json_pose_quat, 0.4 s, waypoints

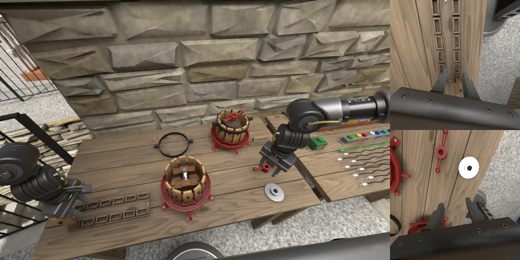R 400 -349 211, -1 1 -100, -83 -56 0, 50. L 348 390 180, 0 0 -100, -98 19 0, 33. Base. Camera 130 -9 776, 68 -8 -73, -12 -99 0
{"right": {"position": [0.400, -0.349, 0.211], "rotation": [0.002, -0.882, 0.471, 0.004], "gripper": 0.050}, "left": {"position": [0.348, 0.390, 0.180], "rotation": [0.000, -0.635, 0.773, -0.001], "gripper": 0.033}, "base": [0.000, 0.000, 0.000]}

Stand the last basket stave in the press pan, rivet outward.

{"right": {"position": [0.400, -0.350, 0.211]}, "left": {"position": [0.331, 0.500, 0.163], "rotation": [0.001, -0.734, 0.680, 0.000]}}
